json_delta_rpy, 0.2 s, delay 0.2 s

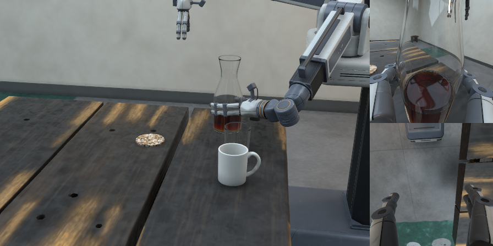R 650 61 1049, 0 0 -100, 0 100 0, 126, tips 0 -75 146, 12 74 147, -12 74 147. L 440 431 888, 80 -59 -14, -59 -80 1, 109, tips 0 63 147, 12 -63 148, -12 -63 148. Camera 313 2033 1466, 15 -91 -38, -99 -17 0

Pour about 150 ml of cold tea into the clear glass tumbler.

{"left": {"grip": 0.79, "thumb": {"thumb_x": 0.0, "thumb_y": -4.5, "thumb_z": 0.1}, "index": {"index_x": 0.0, "index_y": 5.0, "index_z": 0.1}, "middle": {"middle_x": 0.0, "middle_y": 5.0, "middle_z": 0.1}}}
